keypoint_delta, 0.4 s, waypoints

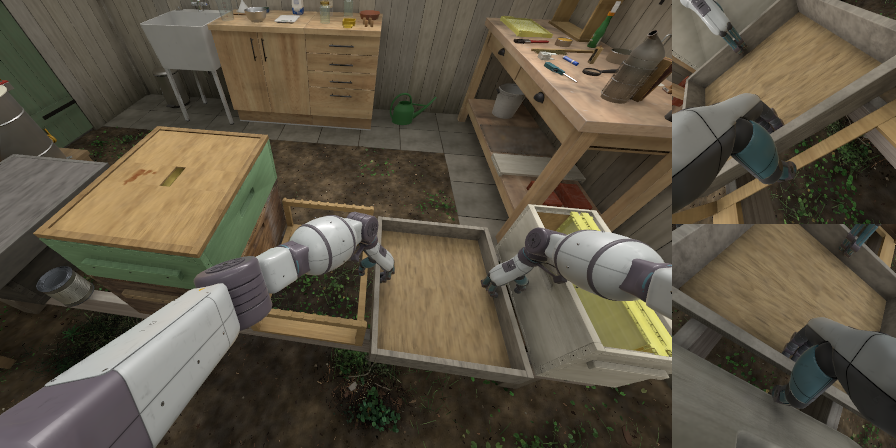R 611 869 446, 45 89 -6, -88 45 11, 51, tips 21 27 153, 30 98 155, 6 98 156. L 131 871 514, -25 97 4, -96 -26 14, 55, tips 21 -26 153, 30 -101 156, 5 -101 156. Base. Head 0 49. Camera 1419, 0 75 66, 100 0 0

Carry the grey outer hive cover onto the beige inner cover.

R517492496496497499524489497t500499500i500470495m501470493 L486491504510501495471495502t500500500i499539491m502538488 B500500500
